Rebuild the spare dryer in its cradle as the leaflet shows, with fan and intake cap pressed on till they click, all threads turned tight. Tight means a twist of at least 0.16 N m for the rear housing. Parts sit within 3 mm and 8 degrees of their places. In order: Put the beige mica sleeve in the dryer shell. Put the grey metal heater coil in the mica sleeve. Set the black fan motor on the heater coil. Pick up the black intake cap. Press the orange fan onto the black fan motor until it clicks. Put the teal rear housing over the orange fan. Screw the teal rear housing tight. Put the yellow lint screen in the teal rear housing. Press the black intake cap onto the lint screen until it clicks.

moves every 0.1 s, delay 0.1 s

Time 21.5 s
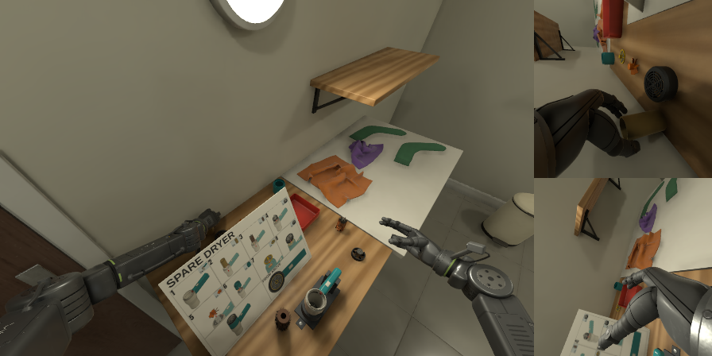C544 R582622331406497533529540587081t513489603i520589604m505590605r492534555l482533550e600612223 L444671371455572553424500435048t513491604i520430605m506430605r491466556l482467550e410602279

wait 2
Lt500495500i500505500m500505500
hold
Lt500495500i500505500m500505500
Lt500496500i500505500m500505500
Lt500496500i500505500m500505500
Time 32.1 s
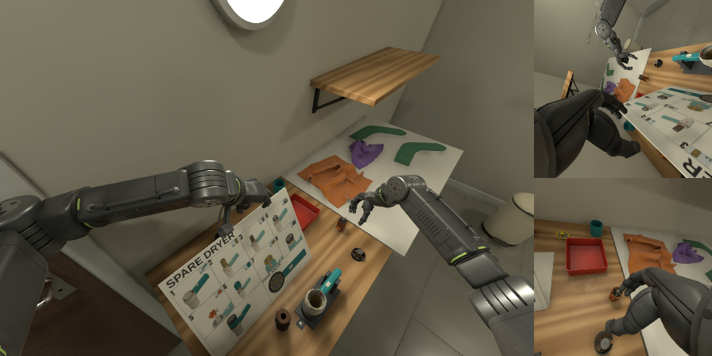C544 R577647361479594474493525597050t513508605i520570605m505570605r492534556l483533550e602596276 L491606340485594531410500456048t513491605i520430605m505431606r492467555l482467550e405570296

R495513511509487483500 L489488510498493499500
R495513511510487484500
R494514511511487484500
R495515511512487485500
R495516511512487485500
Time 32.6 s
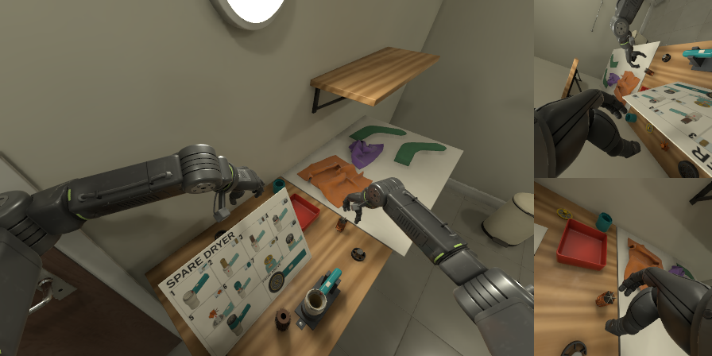C544 R576654368510599489477513596050t513508605i520570605m505570605r492534556l483533550e597598279 L487602343483595527414500449048t513491605i520430605m505431606r492467555l482467550e404568295

R495516511513487486500
R496516510512488487500
R497516508511489489500
R497515506509491491500
R498513504508493493500
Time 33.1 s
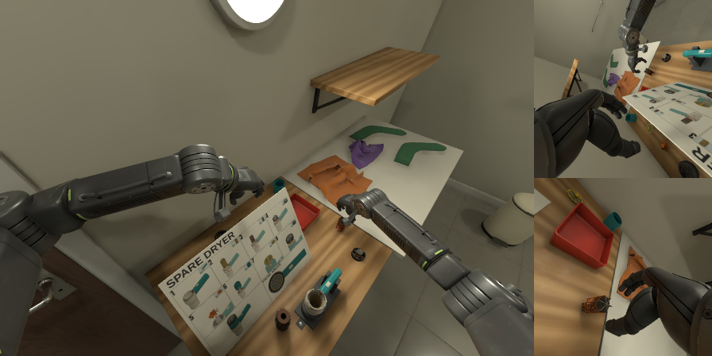C544 R575660373527596507463504593050t513508605i520570605m505570605r492534556l483533550e595600279 L487602343483595527414500449048t513491605i520430605m505431606r492467555l482467550e404568295

R499511503506495495500
R499509501
R499506500
hold
hold
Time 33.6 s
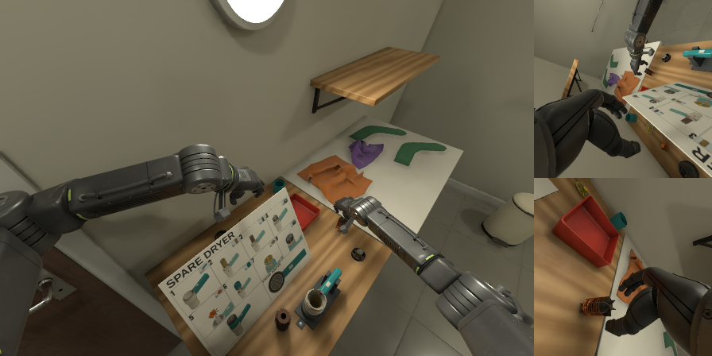C544 R574665374532594515458500591050t513508605i520570605m505570605r492534556l483533550e592602279 L487602343483595527414500449048t513491605i520430605m505431606r492467555l482467550e404568295

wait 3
R500498498
hold
R500498498
hold
hold
R500506498t500501500i500499500m500499500
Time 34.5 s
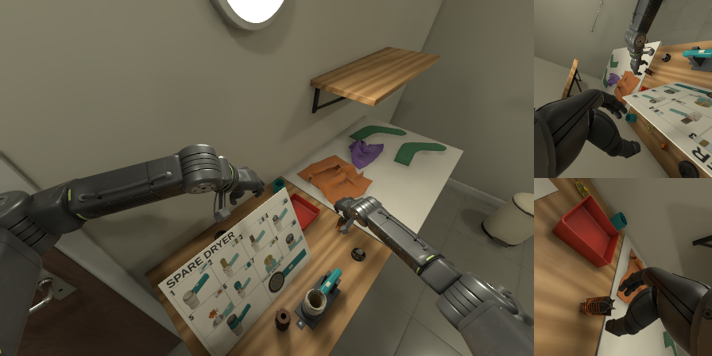C544 R575665374532594515458500591050t513508605i520570605m505570605r492534556l483533550e592602278 L487602343483595527414500449048t513491605i520430605m505431606r492467555l482467550e404568296

R500512498t500510499i500495500m500495499r500500499l500500499
R500516499t500502500i500498500m500498500l499500500
R500514499t500509499i500495499m500495499
R499509499t500498500i500500499m500500501l500500501
Ri500501500
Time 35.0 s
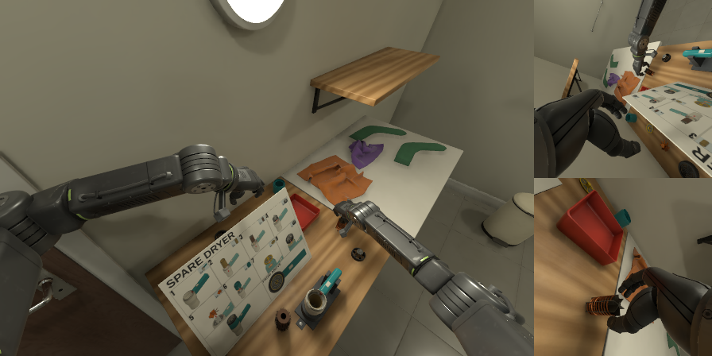C544 R575670374532594514458500591039t513514604i520566605m505566605r492534555l482533550e590603279 L487602343483595527414500449048t513491605i520430605m505431606r492467555l482467550e404568295

R500501498i500502501
hold
hold
R500499499t500503501i500497500m500496500
Rt500505500i500495499m500494499
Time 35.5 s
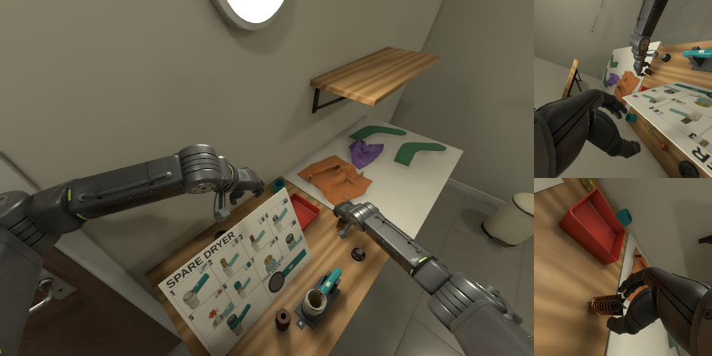C544 R575671374532594515458500591043t513512604i520568606m505567606r492534555l482533550e590604279 L487602343483595527414500449048t513491605i520430605m505431606r492467555l482467550e404568296

Rt500505500i500495500
Rt500505500i500495500m500494500
Rt500504500i500496500m500495500
Rt500504500i500495500m500495500
Rt500499500i500495500m500499500
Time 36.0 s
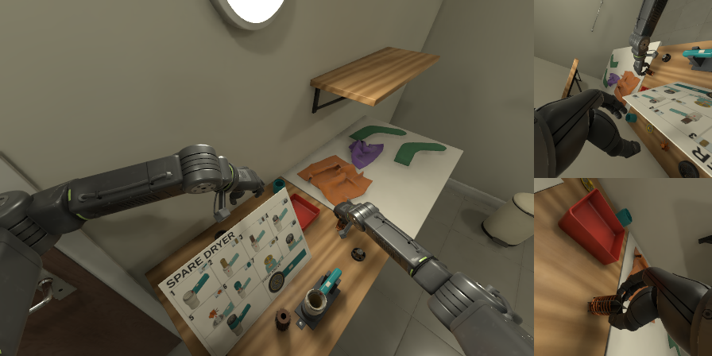C544 R575671374532594515458500591029t513518605i520560605m505559605r492534555l482533550e590604279 L487602343483595527414500449048t513491605i520430605m505431606r492467555l482467550e404568296

Ri500495500
Rt500503499i500499499m500498499
Rt501511498i500498499m500496498r500500499l500500499
R499498498t501512498m500495499r500500497l501500498
R498491496500498500500t501512498i499496500m500495499
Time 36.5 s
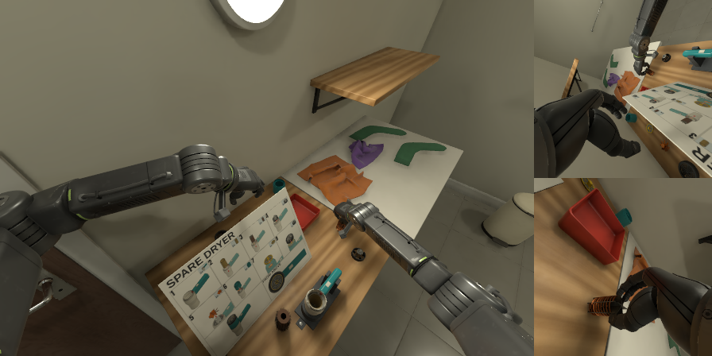C544 R575671374532594515458500591027t513519604i520558605m505558605r492534554l482533549e590604279 L487602343483595527414500449048t513491605i520430605m505431606r492467555l482467550e404568295

R496483493501497500500i499495499l501500498
R490476483501493500500m500494498r500500498l501500498
R484473472500489500500r500500498
R479470461500483500500t501513497i499494498m500493497r500500498l500500498
R477468456500479500500t501514496m499492497r500500498l500500498
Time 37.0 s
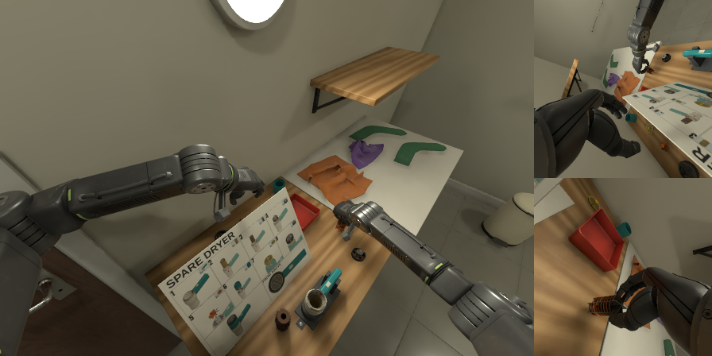C544 R570661366530593519447500585026t513519604i520558605m506558605r492534551l483533547e599602272 L487602343484595527414500449048t513491605i520430605m505431606r492467555l482467550e404568295

R477469455499477501500t501515496r500500498
R477470456499477501500i499494499r500500498l500500498e532476484
R479472458499477501500r500501498l500501498
R480474460499477500500
R481476461499477500500
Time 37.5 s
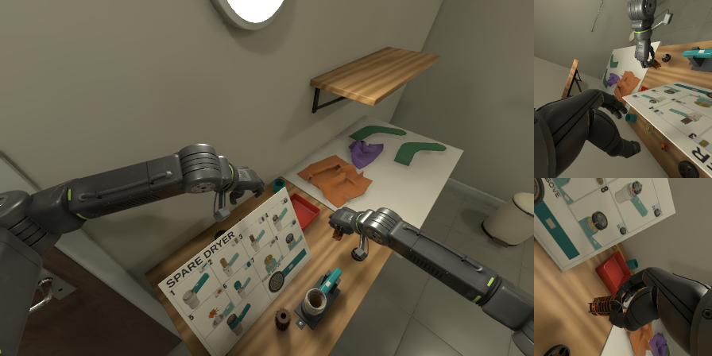C544 R561649350523593528424500565026t513519604i520558605m505558605r492534548l482533544e611594265 L487602343484595527414500449048t513491605i520430605m505431606r492467555l482467550e404568296

R481478461499476501500
R482481461499476501500
R482484461499477501500t500514497r499501499l500501499
R482487461499477501500
R481490460499477501500
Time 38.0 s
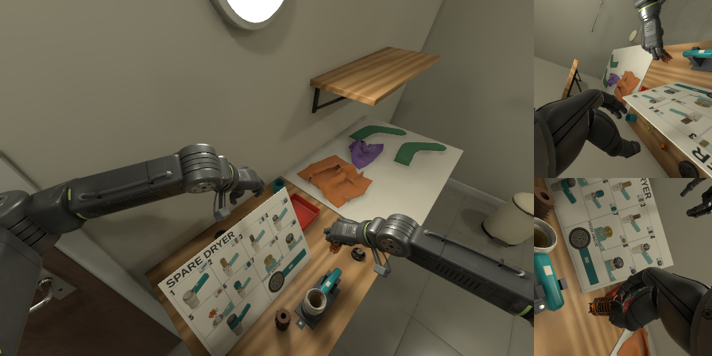C544 R553641334513593534406500535026t513519604i520558605m505558605r492535547l482534543e619585260 L487602343483595527414500449048t513491605i520430605m505431606r492467555l482467550e404568296

R480493460499476500500
R480495460499476500500
R480496459499477500500
R480498459499478501500
R481500461499480501500
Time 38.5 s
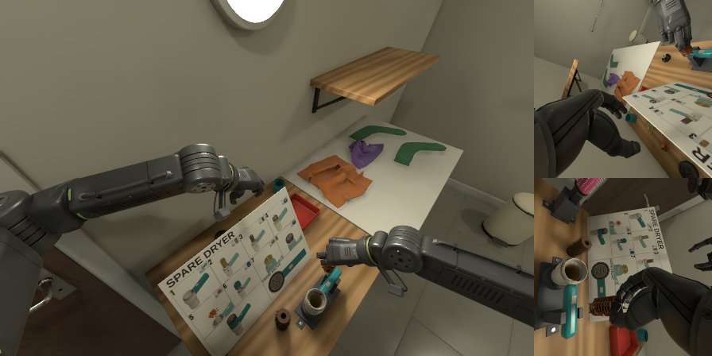C544 R544638315499594535400500498026t513519604i520558605m505558605r491535547l482535543e623579256 L487602343483595527414500449048t513491605i520430605m505431606r492467555l482467550e404568296

R482502465500481500500
R484503469500484500500
R486504474500487500500
R490505481499492500500
R493506488499495500500
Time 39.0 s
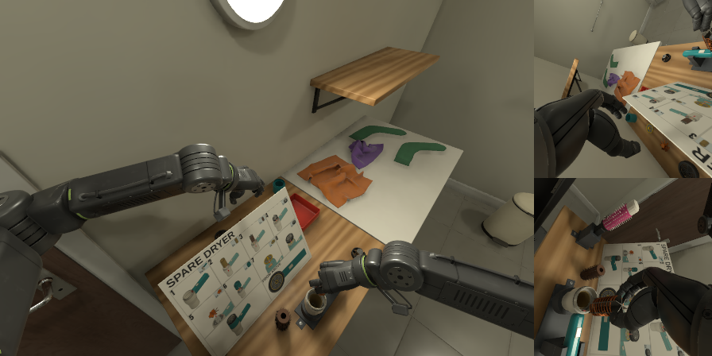C544 R537640302492594534403500476026t513519604i520558605m505558605r491535547l482535543e623580256 L487602343483595527414500449048t513491605i520430605m505431606r492467555l482467550e404568296

R496505494
hold
hold
hold
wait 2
R499501499498500499500
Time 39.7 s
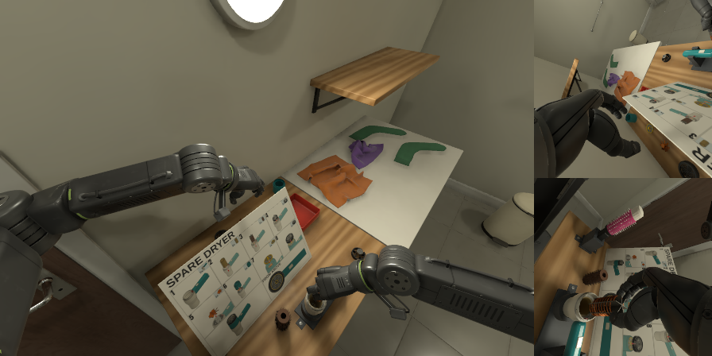C544 R536641301491594533403500474026t513519604i520558605m505558605r491535547l482535543e622581256 L487602343483595527414500449048t513491605i520430605m505431606r492467555l482467550e404568296

R498503500496500498500
R498509500
R498516500
R499521499
R499523498
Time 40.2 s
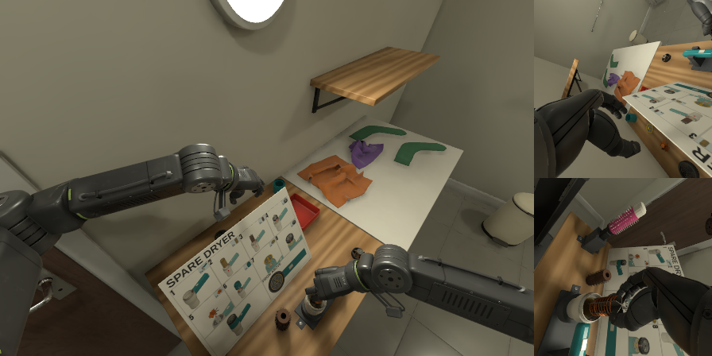C544 R536645301492595530403500474026t513519604i520558605m505558605r491535547l482535543e621583257 L487602343483595527414500449048t513491605i520430605m505431606r492467555l482467550e404568296

R500523498
R500523499
R499521499
R499517499
R500510499
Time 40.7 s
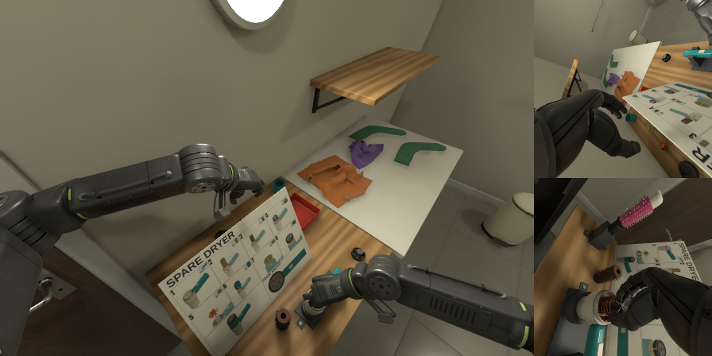C544 R536656301492595530403500474026t513519604i520558605m505558605r491535547l482535543e618588257 L487602343483595527414500449048t513491605i520430605m505431606r492467555l482467550e404568296

R500505499
hold
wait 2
Rt500511498i499495499m501495499r500501500
Rt500504500i500498500m500498500
R499498499t500499500i500501500m500501500r500499500
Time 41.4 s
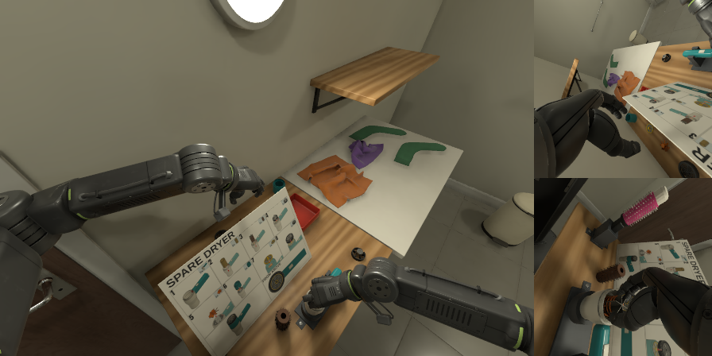C544 R536658301492595530403500474026t512519604i520558605m505558605r491535547l482535543e618589257 L487602343483595527414500449048t513491605i520430605m505431606r492467555l482467550e404568296

R500497499t500499500i500501500r500499500
R505493503500501500500t500498500i500502500m500502500
R511489509500503500500t500498500i500503500m500502500
R522490520500507500500t500495500i500506500m500505500r500500501l500500501
R532494529501510500500t500497500i500505500m500505500r500500503l500499503
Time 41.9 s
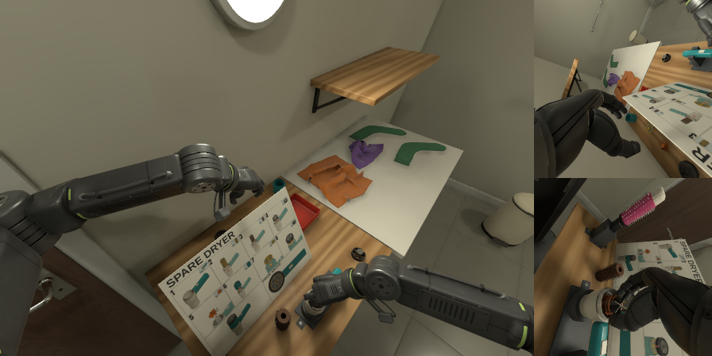C544 R538655303493595530403500476033t512516605i520562606m505562606r491535547l482535543e619586257 L487602343484595527414500449048t513491605i520430605m505431606r492467555l482467550e404568296

R541499537501514500500r500501504l500498505
R547503542500517500500r500499505l500499503
R550505543500519500500i498485500r500499503
R548506543500520500500i499495500r500500502l501500501
R545509542500521499500i500499500r500500502
